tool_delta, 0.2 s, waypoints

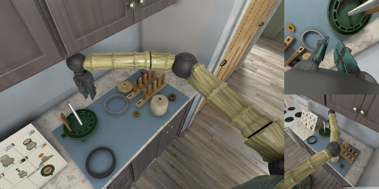R -289 703 569, 1 100 2, -98 0 19, 26. Base. Camera 923, 0 78 63, 100 0 0

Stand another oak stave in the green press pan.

R474456508501501510500 B500500500
